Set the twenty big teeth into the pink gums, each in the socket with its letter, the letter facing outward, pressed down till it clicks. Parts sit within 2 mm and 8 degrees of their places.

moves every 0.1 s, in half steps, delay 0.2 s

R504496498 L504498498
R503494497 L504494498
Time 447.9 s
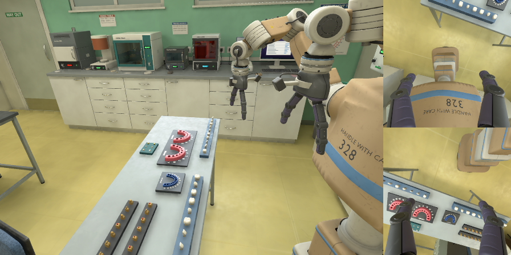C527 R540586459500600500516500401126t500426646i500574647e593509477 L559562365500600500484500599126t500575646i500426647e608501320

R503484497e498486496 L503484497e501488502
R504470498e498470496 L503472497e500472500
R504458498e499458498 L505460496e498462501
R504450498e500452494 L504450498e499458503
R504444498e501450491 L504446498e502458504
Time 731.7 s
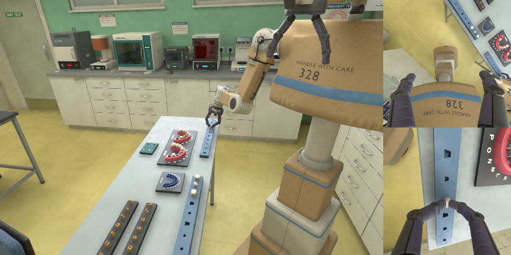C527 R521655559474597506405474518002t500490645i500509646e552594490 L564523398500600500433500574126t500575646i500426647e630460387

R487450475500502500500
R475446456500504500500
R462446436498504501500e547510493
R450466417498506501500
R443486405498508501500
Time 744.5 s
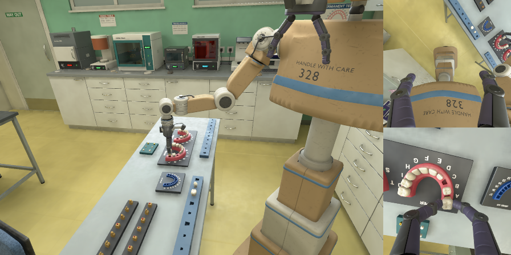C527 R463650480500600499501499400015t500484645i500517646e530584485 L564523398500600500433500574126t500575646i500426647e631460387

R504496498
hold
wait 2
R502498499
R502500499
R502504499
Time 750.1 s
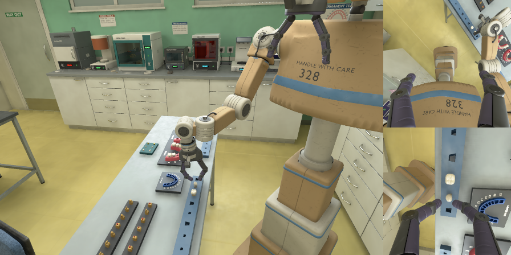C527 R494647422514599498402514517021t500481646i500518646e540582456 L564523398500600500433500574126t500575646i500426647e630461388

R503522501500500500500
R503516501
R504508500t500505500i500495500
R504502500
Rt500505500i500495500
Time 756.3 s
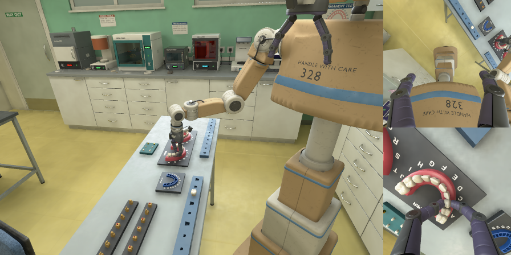C527 R471656482494599509549511413007t500488644i500512645e540590489 L564523398500600500433500574126t500575646i500426647e630461388

R503486501
hold
hold
hold
hold
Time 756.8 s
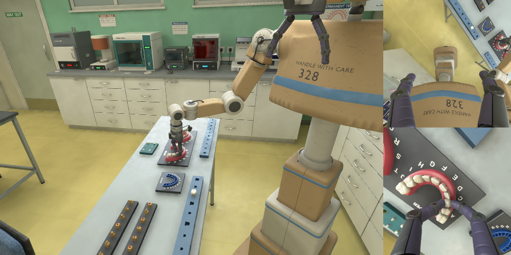C527 R471655482495599509549510413007t500489644i500513646e541590489 L563523398500600500433500574126t500575646i500426647e631460387

Ri500461474
hold
Rt500519490i500469482
R504492500t500507497i500488495
Rt500499500i500501500
R503480501t500497500i500503500
R504468498500502500500t500495500i500504499
R506458489500510500500t500493501i500505500
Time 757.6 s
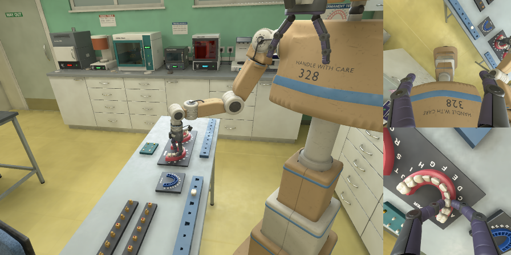C527 R471654483495599509549511413010t500489645i500515647e542590489 L564523398500600500433500574126t500575646i500426647e631460387

R511454474499522498500t500493501i500505500
R517466452497540499500t500495501
R522482432497558499500t500497501
R528492417497576497500
R532496406495588498500t500499500
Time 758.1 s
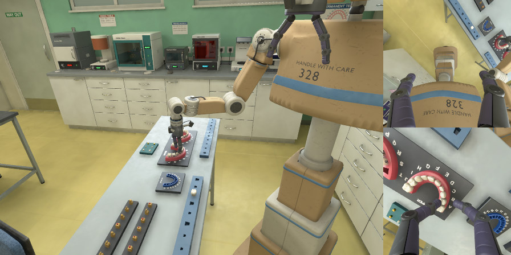C527 R473645475497600509528509405024t500480646i500521646e542590484 L563523398500600500433500574126t500575646i500426647e630460387

R534498399496592500500
R534496399496590502500
R535496398494592502500
R534496401494592502500
R534496399495592504500e494482444
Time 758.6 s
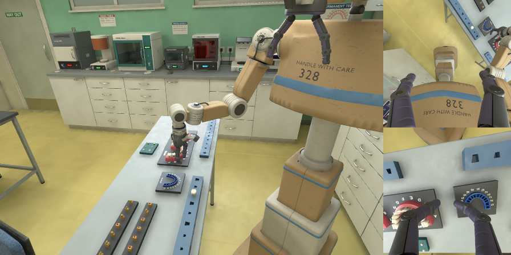C527 R481645449503600505450506413026t500478646i500521647e541589474 L564523398500600500433500574126t500575646i500426647e630460387

R533496402497590503500
R530494411497582503500
R529494419498574505500
R525496431500564504500
R521498446501550502500
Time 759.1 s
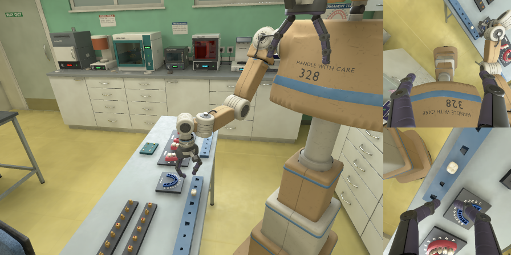C527 R489645423501600500403501477026t500478646i500521647e541584459 L564523398500600500433500574126t500575646i500426647e630460388

R516498461499536503500
R511498476499522503500
R507498486500514500500
R505496491500508500500
R505496496
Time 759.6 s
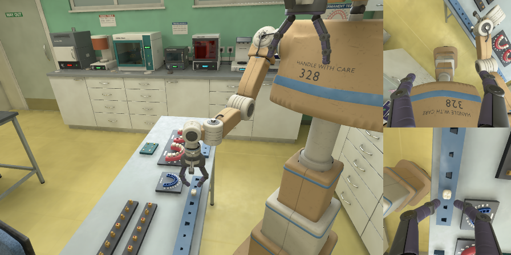C527 R493646412499600500401499513026t500478646i500521647e543580450 L564523398500600500433500574126t500575646i500426647e630460388

hold
hold
hold
R503508501500502500500
R500518500
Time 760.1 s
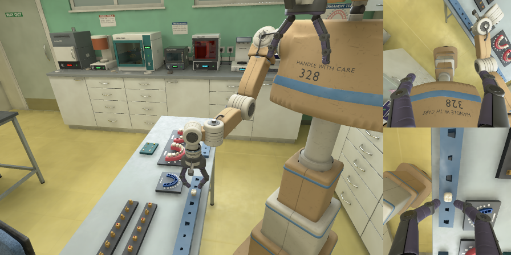C527 R493646411499600500401499516026t500478646i500521647e543580449 L564523398500600500433500574126t500575646i500426647e630460388

R502524499500502500500
R504524498
R504518498
R503510501499500503500t500505500i500495500
hold
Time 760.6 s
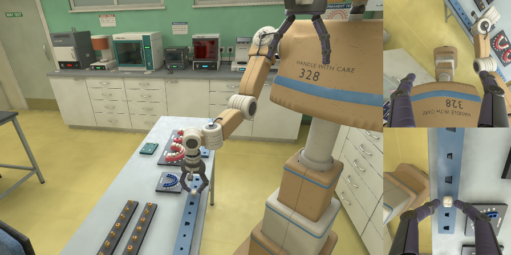C527 R493652411500600500401500517026t500478646i500521646e544578447 L564523398500600500433500574126t500575646i500426647e630460388

Ri500495500
Rt500505500i500495500
Rt500510496i500485494
Rt500519491i500471485
R504494500t500527485i500460475
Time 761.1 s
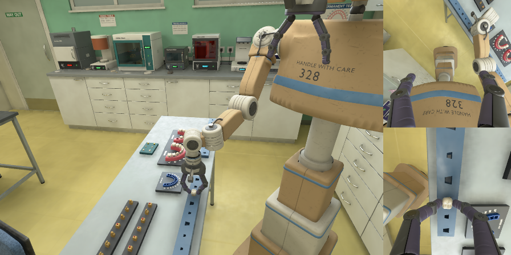C527 R493653411499600500401499517016t500484646i500517647e544579447 L564523398500600500433500574126t500575646i500426647e630460388

R503482501t500526486i500462476
R502468504t500526486i500461476
R500456515500494500500
R498452531500486500500
R492458558502476499500
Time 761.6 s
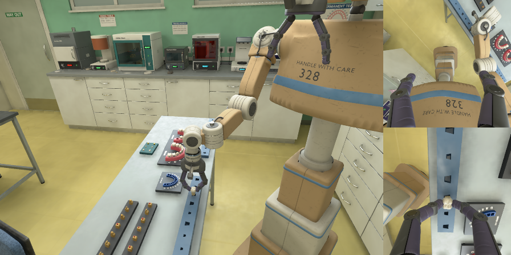C527 R492648412499600500401499516013t500485645i500515646e543580449 L564523398500600500433500574126t500575646i500426647e630460388

R487470582502466499500
R482482603500456500500
R478492618500448500500
R478496622502446499500
R476498625502446499500
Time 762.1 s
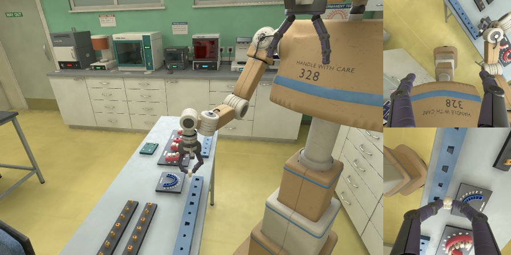C527 R488641434498600499402498481013t500485645i500515646e541588471 L563523398500600500433500574126t500575646i500426647e630460388

R476498625502446499500
R476498625502444499500
R478496622503446501500
R479496620503446501500
R476498625503444501500
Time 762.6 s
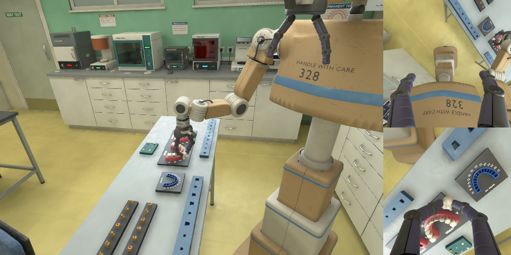C527 R481641468499600499423499436013t500485645i500515646e544591485 L564523398500600500433500574126t500575646i500426647e630460387

R477498620500446500500
R478496622502446499500
R477496620503446501500
R479496611501452502500
R481496599501456502500
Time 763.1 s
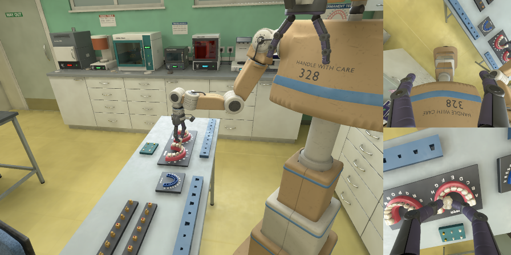C527 R474641501500600498465499406013t500485645i500515646e541590492 L563523398500600500433500574126t500575646i500426647e630460387

R484500581503462501500
R488504564503470501500
R493506546503480501500
R496508532501486502500
R499508518501492502500
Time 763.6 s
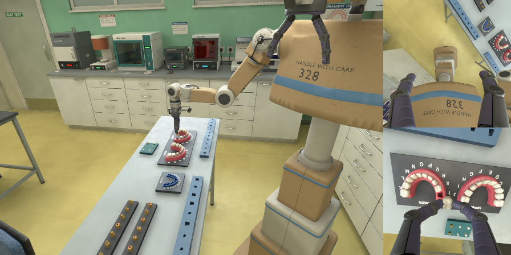C527 R470643522501600499496499400013t500485645i500515646e534585499 L563523398500600500433500574126t500575646i500426647e631460387

R502506510501496502500
hold
R503498501
hold
hold
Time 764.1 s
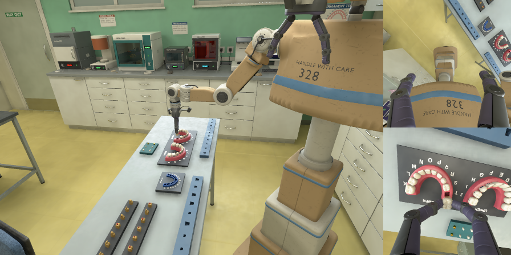C527 R469645525500600499500499400013t500485645i500515646e533584500 L564523398500600500433500574126t500575646i500426647e631460387

hold
R504504500502498499500
R504512500502496499500
R506514500
R506514500501498502500
R506512500
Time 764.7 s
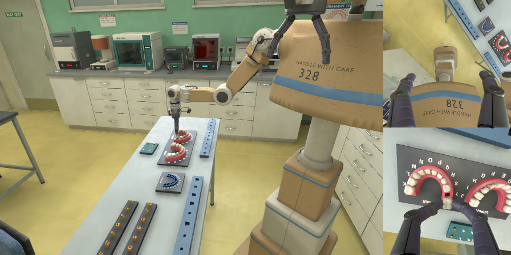C527 R469647525500600500502500400013t500485645i500515646e533584500 L564523398500600500433500574126t500575646i500426647e631460387

R504506498
hold
hold
hold
hold
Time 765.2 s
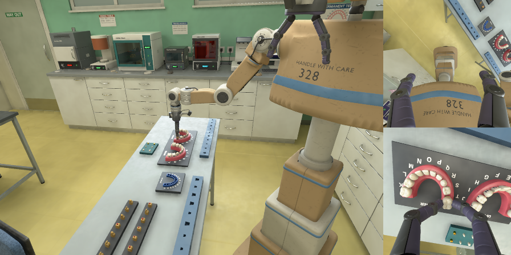C527 R469650525500600500502500400013t500485645i500515646e533584500 L564523398500600500433500574126t500575646i500426647e631460387

hold
R502496499498500501500
R500498500
R500504500
R500508500
R502512499
R504516500
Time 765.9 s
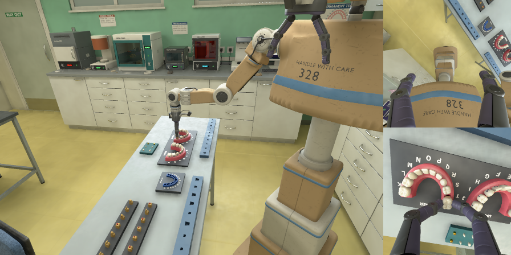C527 R469652525500600499502499400013t500485645i500515646e532583500 L564523398500600500433500574126t500575646i500426647e631460387

R504522500
R504524500
R504518498
R504522498
R504522498
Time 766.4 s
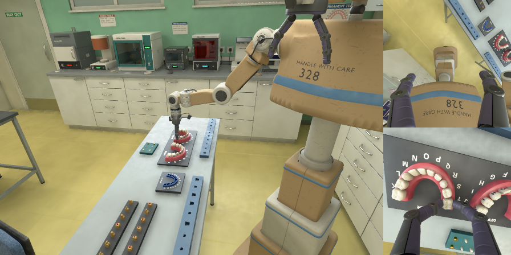C527 R469656525499600499502499400013t500486645i500516646e531582501 L564523398500600500433500574126t500575646i500426647e630460387

R504518498
R504508498
R504496500
R504490500
R504486500
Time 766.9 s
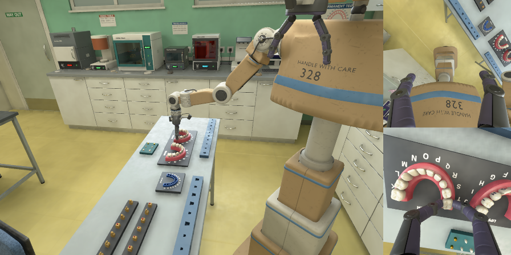C527 R469656525500600499502499400013t500486645i500516646e531583501 L563523398500600500433500574126t500575646i500426647e630461388

hold
hold
hold
hold
hold
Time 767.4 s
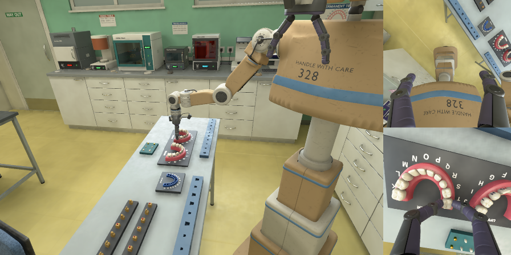C527 R469655525500600499502499400013t500485645i500515646e532583501 L563523398500600500433500574126t500575646i500426647e631460387

R503490501t500514494i500479490
Rt500499500i500499500
R504478498t500498500i500502500
R504464498t500496500i500503500
R504452500t500496500i500504500
R503436501t500494500i500506500
R504426498t500489501i500511500
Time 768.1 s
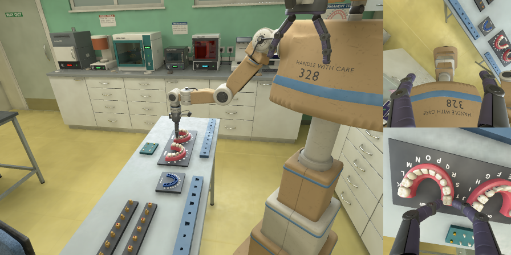C527 R469649525499600499502499400020t500482645i500519646e533584500 L564523398500600500433500574126t500575646i500426647e631460387

R504422498499500498500t500490501
R504434498
R504448500t500497500
R504466500
R502480499
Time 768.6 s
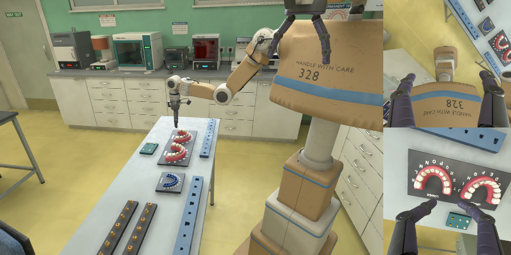C527 R469631525499600499502499400042t500470646i500529646e533583501 L564523398500600500433500574126t500575646i500426647e630460387

R502490499
hold
hold
hold
hold
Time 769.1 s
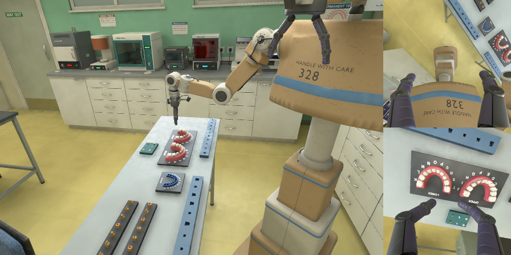C527 R469629525500600499502499400043t500470646i500530646e532583501 L564523398500600500433500574126t500575646i500426647e631460387

hold
hold
hold
hold
hold
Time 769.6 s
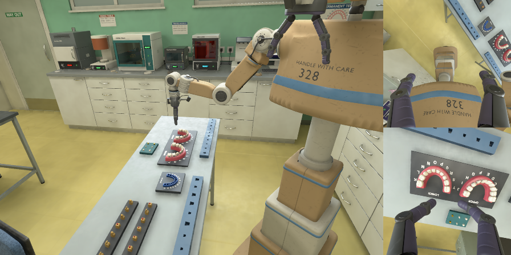C527 R469629525500600499502499400043t500470646i500530646e532583501 L564523398500600500433500574126t500575646i500426647e631460387

done
